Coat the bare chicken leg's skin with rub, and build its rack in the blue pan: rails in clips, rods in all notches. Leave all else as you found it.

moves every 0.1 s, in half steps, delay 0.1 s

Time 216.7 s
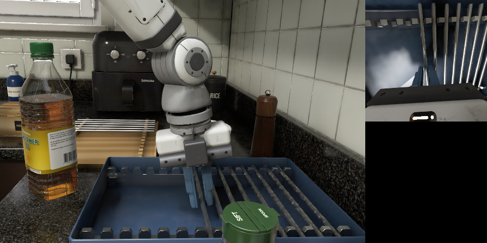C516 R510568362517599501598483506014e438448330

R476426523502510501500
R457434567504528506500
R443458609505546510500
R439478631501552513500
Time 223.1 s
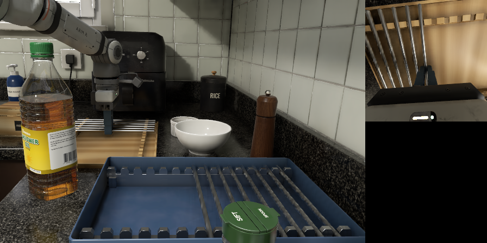C516 R450572464500600500505500400007e413487383

hold
hold
R500464500
R505428493500496500500
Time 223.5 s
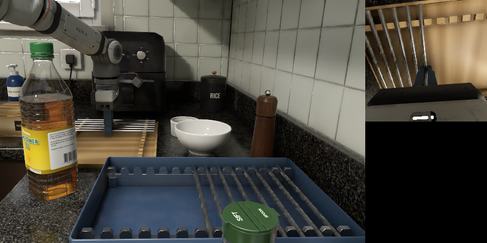C516 R450570464500600499505499400007e413486383

R529418462500478500500
R556434425500460500500
R574450406500450500500
R575462400498448499500
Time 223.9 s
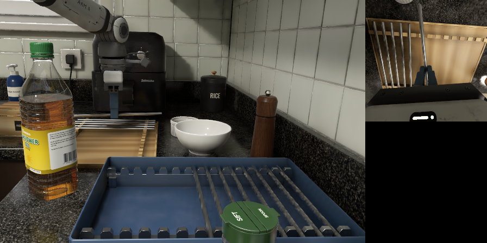C516 R458556454500600500525500403007e415474377

R572472397497448501500
R571476392499448502500
R566480388502448501500
R561484386502450501500
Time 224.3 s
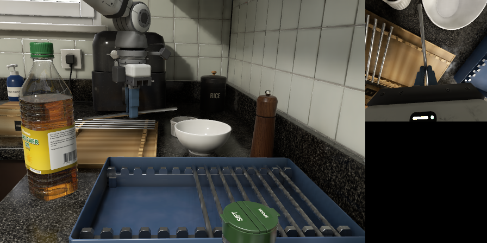C516 R474550431499600500560501420007e421460364

R557492385500452500500
R558498383501452498500
R554502381501452498500
R552504381501452498500
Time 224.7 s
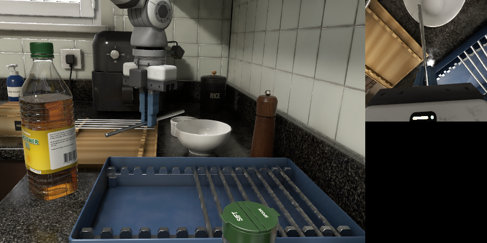C516 R486549406499600501584502446007e426450349

R552510381498452499500
R550512380498452499500
R547514381499452497500
R546512385499454497500
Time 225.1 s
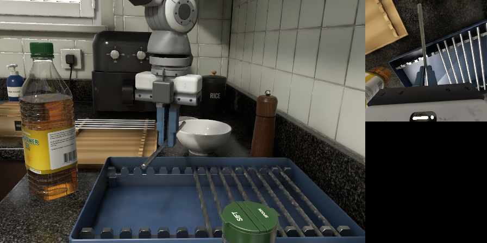C516 R497552381499600501598501479007e430445337

R539512404498460499500
R530508428498470499500
R512504462499484497500
R502500488
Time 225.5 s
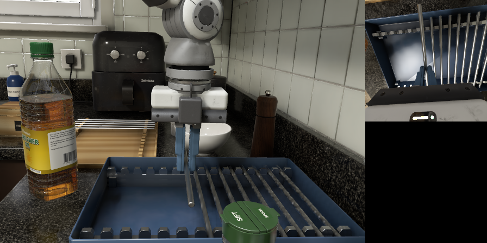C516 R504554362499600500600501505007e435444328

hold
hold
hold
hold
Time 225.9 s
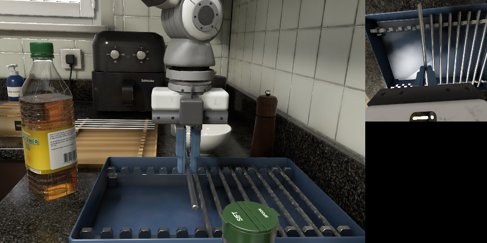C516 R504554362500600500600500505007e434443327

hold
hold
hold
R500498500
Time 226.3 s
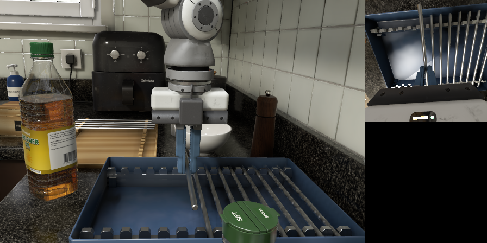C516 R504554362500600500600500505007e434443327

hold
hold
hold
hold
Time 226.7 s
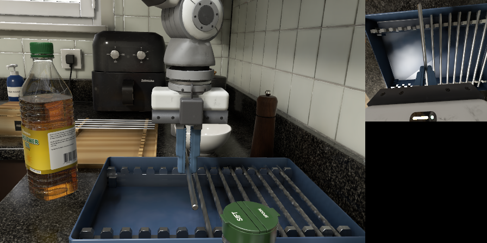C516 R504554362500600500600500505007e434443327

hold
hold
hold
hold
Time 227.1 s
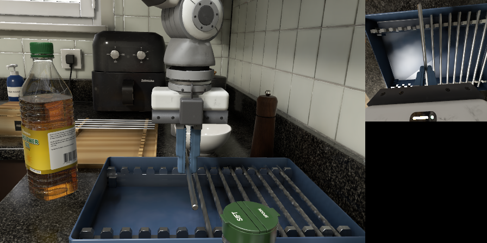C516 R504554362500600500600500505007e434443327

hold
hold
hold
hold
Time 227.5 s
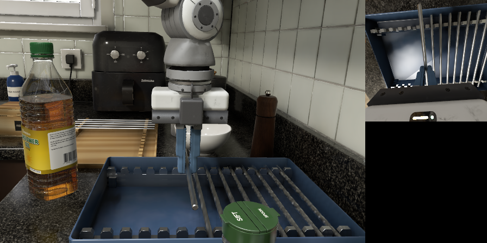C516 R504554362500600500600500505007e434443327

hold
hold
hold
hold
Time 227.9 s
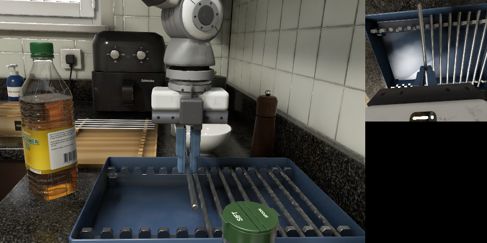C516 R504554362500600500600500505007e434443327

hold
hold
hold
hold
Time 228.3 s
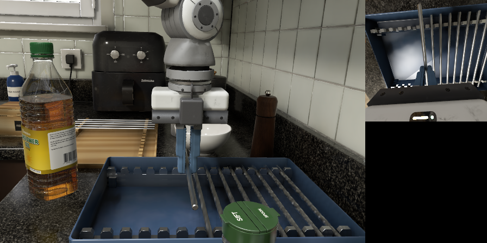C516 R504554362500600500600500505007e434443327

hold
hold
hold
hold
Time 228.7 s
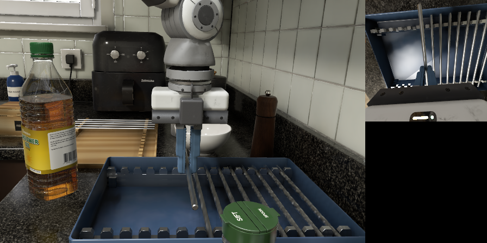C516 R504554362500600500600500505007e434443327

R500526500
R499552502
R499558502
R500546500
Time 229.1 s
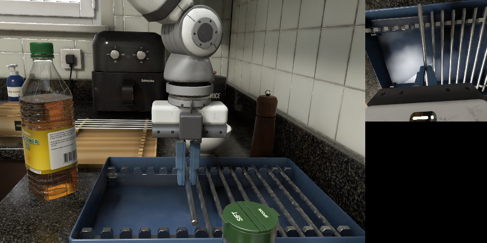C516 R504561362500600500600500505007e437446328

R500534500500500500500
R500526500
R500514500
hold
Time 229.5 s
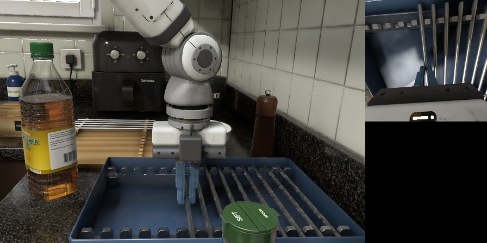C516 R504568362500600500600500505007e440450330

hold
hold
hold
R500500500500500500510
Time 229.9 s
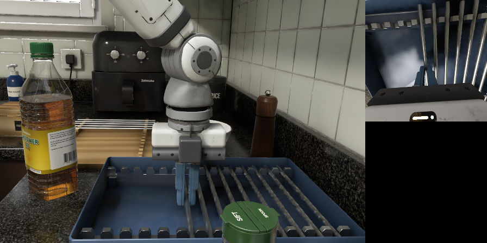C516 R504568362500600500600500505007e440450330

R500500500500500500507
hold
hold
R500496500
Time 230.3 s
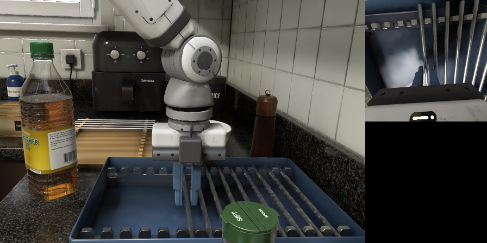C516 R504568362500600500600500505014e440450330

R497468503500502500500
R493432512500506500500
R476434553502522501500
R455464601503540503500
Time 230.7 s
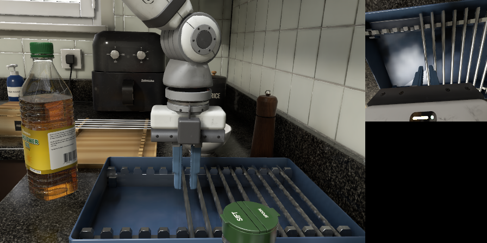C516 R503559364500600500600500501014e437447329

R443494628502552505500
R441504634502554505500
R439504633502556505500
R437506632502556505500
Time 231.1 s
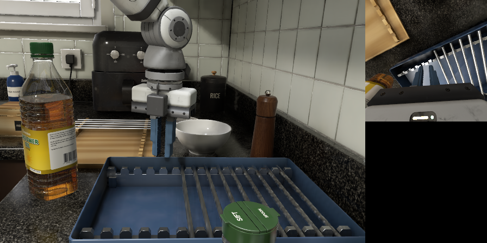C516 R491558391498600502594503465014e431448340

R437504632502556505500
R437500630502554505500
R434498629505554504500
R432498628505556504500
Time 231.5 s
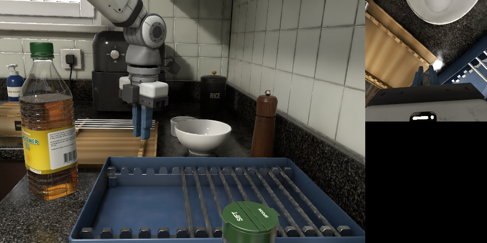C516 R478558419496600504572506431014e426454354

R432496628505556504500
R430498627507556503500
R428498627509556504500
R427498624509554504500
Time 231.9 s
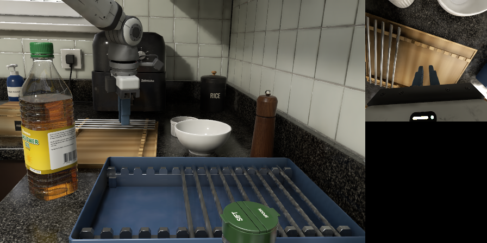C516 R463558446497599510537510408014e420462366

R436498606509548504500
R447500583509538504500
R469498548508522501500
R489498517504508500500
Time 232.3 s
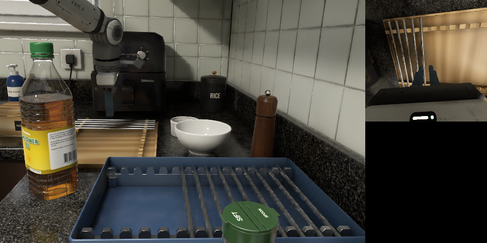C516 R450558467499599516507516402014e413472377

hold
hold
R500500500
hold
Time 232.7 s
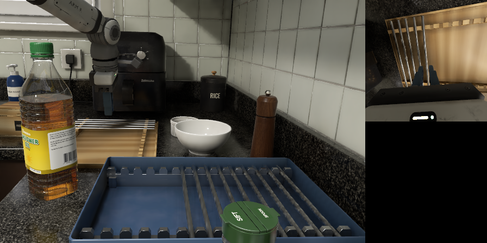C516 R450557468499598517505517402014e412473377

hold
hold
hold
hold
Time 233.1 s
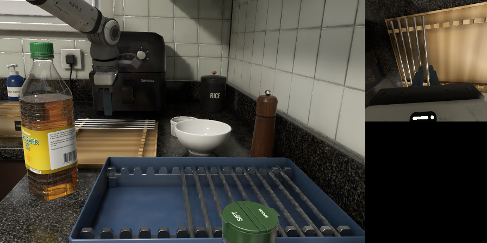C516 R450557468499598517505518402014e412473377

hold
hold
hold
hold
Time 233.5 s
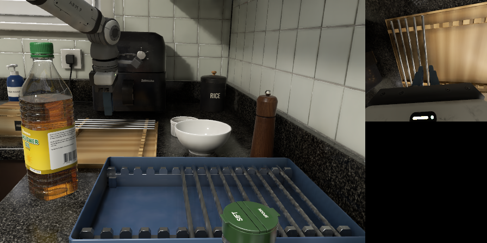C516 R450557468499598517505517402014e412473377

hold
hold
hold
hold
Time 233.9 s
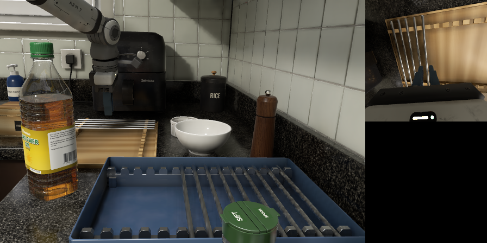C516 R450557468499598517505517402014e412473377

hold
hold
hold
R501526503
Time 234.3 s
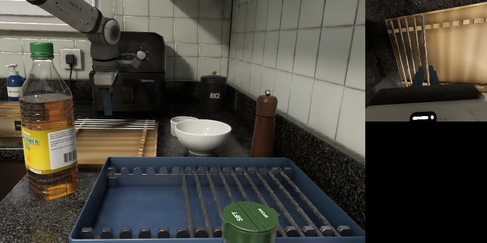C516 R450557468499598517505517402014e412473377

R500552506500502500500
R499558508
R499546508
R500534506
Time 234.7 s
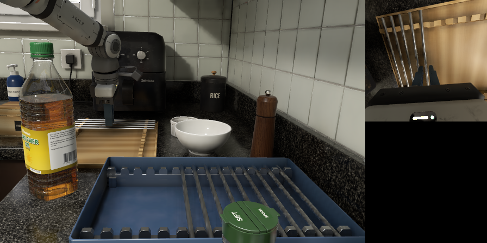C516 R450567469499599517504517402014e412477379

R500526506
R499514504
hold
hold
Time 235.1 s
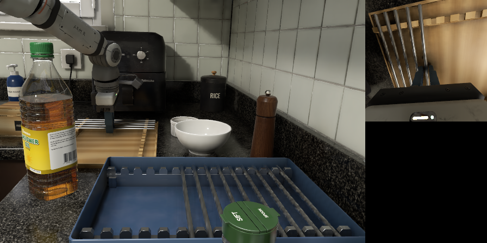C516 R450572470499598517504517402014e413481381

R501500498500500500486
hold
hold
hold
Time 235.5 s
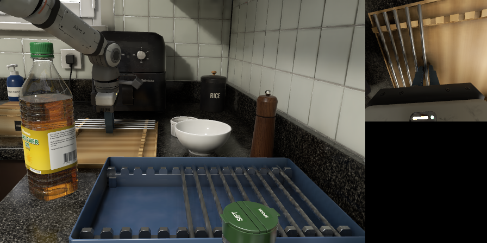C516 R450572470499598517504517402009e413481381

hold
hold
hold
hold
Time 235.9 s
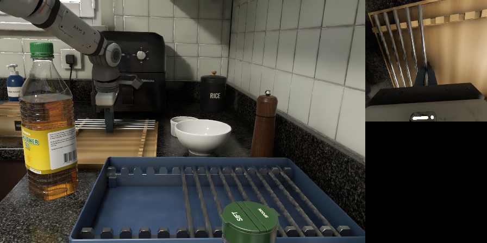C516 R450572470499598517504517402007e413481381

hold
hold
hold
hold
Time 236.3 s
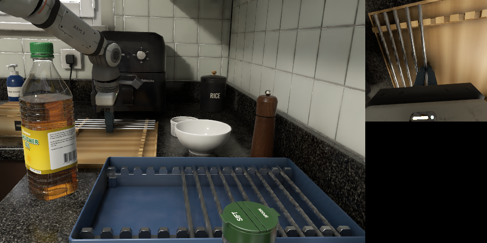C516 R450572470499598517504517402007e413481381

hold
R500494500
R500464500
R505430493500496500500
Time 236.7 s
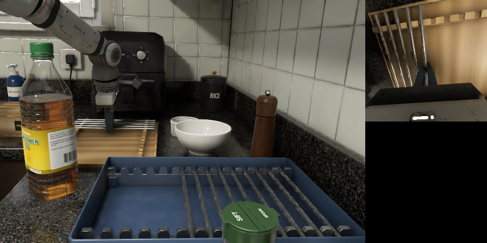C516 R450569470499598517504517402007e413480381

R525426456497478497500
R547444415493462495500
R563462391491452495500
R565472386491448495500
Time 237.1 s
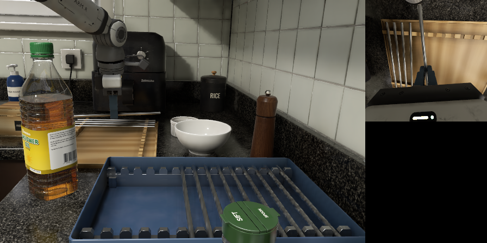C516 R457558458499599515524515404007e414470375

R561480384494448493500
R559480384494448493500
R558480381494450493500
R556482382496450494500
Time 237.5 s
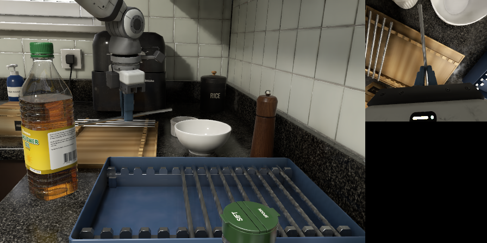C516 R471552430499600509562508422007e421454358

R554488381495452496500
R553492379495452496500
R549500377495452496500
R547504377495452496500
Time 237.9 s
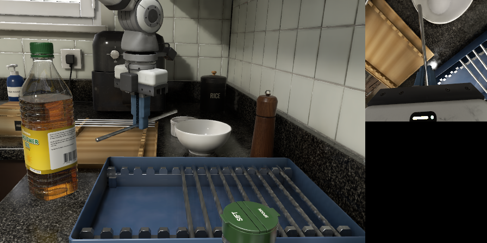C516 R481551408498600507584505446007e424448348

R547508377495452496500
R547510377494452498500
R544508378494452498500
R543508382495454496500
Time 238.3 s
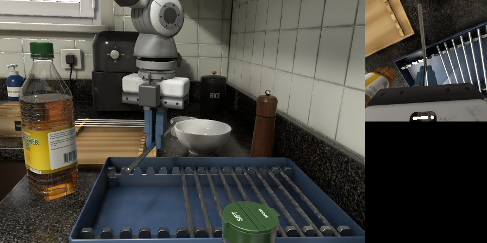C516 R491553381498600503598502478007e428443336

R536506400495460496500
R527502425496470499500
R513500460496484499500
R503500486
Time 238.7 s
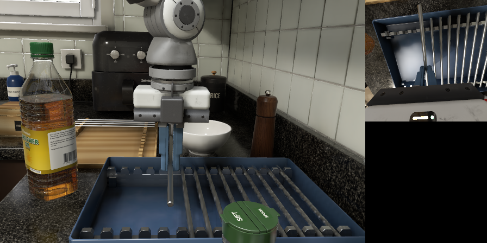C516 R498554362499600501600501504007e431441327

hold
R499500502500500500500
hold
hold
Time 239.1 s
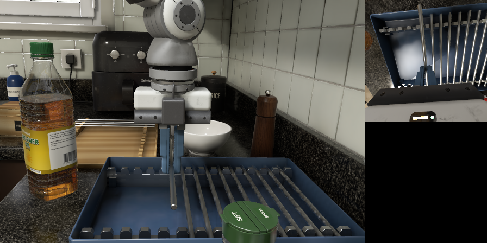C516 R498554361500600500600500505007e431440327

R499498502
hold
hold
hold
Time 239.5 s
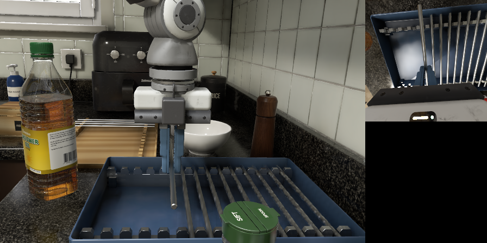C516 R498554362500600500600500505007e431440327

hold
hold
hold
hold
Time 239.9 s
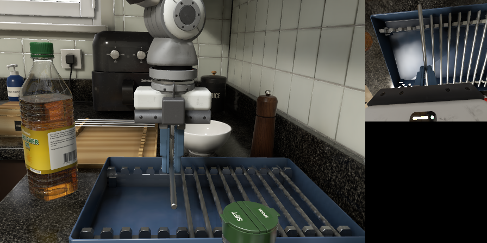C516 R498554362500600500600500505007e431440327

hold
hold
hold
hold
